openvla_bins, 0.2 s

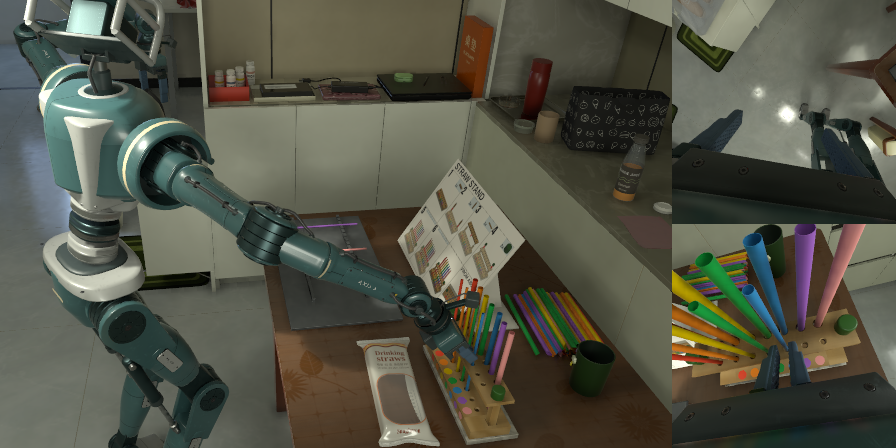R 267 260 1270, 60 61 52, 20 52 -83, 14. L -547 -396 1891, -5 85 52, 66 42 -62, 110. Base. Camera 1766, 4 -85 -52

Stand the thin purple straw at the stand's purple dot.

106 123 130 121 123 122 32 128 128 128 128 128 128 255 128 128 128
